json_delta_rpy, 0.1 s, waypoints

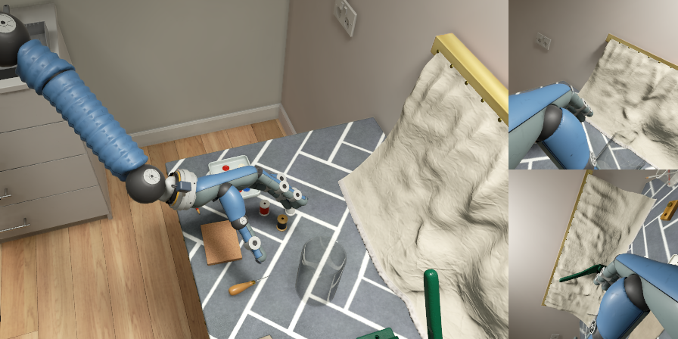R 629 -219 313, 37 93 7, 89 -33 -32, 154, tips 26 -17 196, 37 167 199, 7 168 200, -22 168 194. L 807 237 175, 54 -64 -55, -77 -64 0, 150, tips 27 13 197, 37 -163 200, 7 -163 200, -22 -164 194. Camera 558 -307 1094, 21 60 -77, 95 -30 2

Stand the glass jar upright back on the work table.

{"right": {"position": {"x": -0.3, "y": -1.0, "z": 0.0}, "rotation": {"roll": 0.0, "pitch": -0.1, "yaw": 0.0}}, "left": {"position": {"x": 0.0, "y": 0.3, "z": 0.1}, "rotation": {"roll": 0.5, "pitch": 0.1, "yaw": 0.0}, "thumb": {"thumb_x": -0.1, "thumb_y": 0.0, "thumb_z": 0.0}, "index": {"index_x": -0.1, "index_y": 0.0, "index_z": 0.1}, "middle": {"middle_x": 0.1, "middle_y": -0.2, "middle_z": 0.0}, "ring": {"ring_x": 0.1, "ring_y": -0.2, "ring_z": 0.0}}}
